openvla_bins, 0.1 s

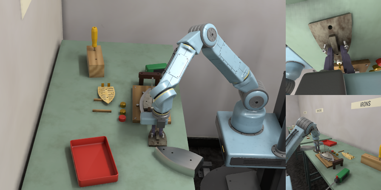R 64 148 1823, -6 79 61, -100 -4 -4, 17. Base. Camera 1165, 6 -83 -56

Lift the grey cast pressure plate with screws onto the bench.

130 117 122 128 128 128 94 128 128 128
